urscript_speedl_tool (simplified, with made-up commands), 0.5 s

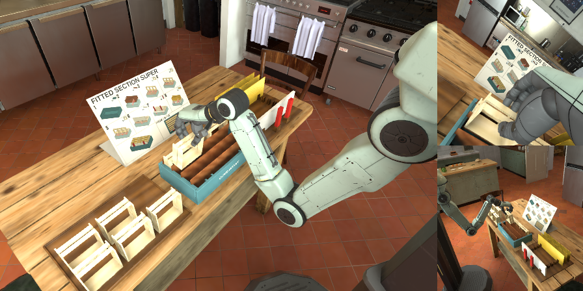R -86 650 715, -13 99 10, -75 -16 64, 28, tips 19 32 149, 31 79 150, 9 80 149, -13 50 69. Base. Camera 871, 2 69 72, 100 -2 0

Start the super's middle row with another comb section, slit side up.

speedl(in_tool([0.000, -0.013, 0.009, 0.00, 0.00, 0.00]), a=5)
rq_move(226)
set_thumb([0.000, 0.000, 0.000])
set_index([0.000, 0.000, 0.000])
set_middle([0.000, 0.000, 0.000])
set_ring([0.000, 0.000, 0.000])
set_base([0.000, 0.000, 0.000])
